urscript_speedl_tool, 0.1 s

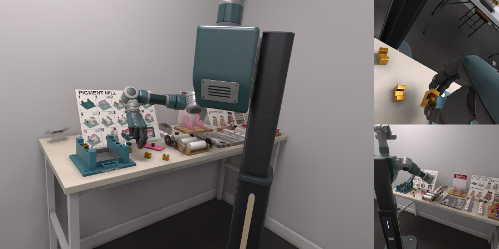R -180 335 957, 0 100 0, 54 0 -84, 23, tips 15 27 124, 23 66 126, 7 65 126, -10 41 57, -22 41 52. Base. Camera 1213, 2 24 97, 100 -9 0

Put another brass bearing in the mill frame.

speedl(in_tool([-0.094, -0.032, -0.089, -0.04, 0.06, -0.09]), a=5)
rq_move(232)
set_thumb([0.000, 0.000, 0.000])
set_index([0.000, 0.000, 0.000])
set_middle([0.000, 0.000, 0.000])
set_ring([-0.010, 0.008, -0.004])
set_little([-0.005, 0.016, -0.016])
set_base([0.000, 0.000, 0.00])
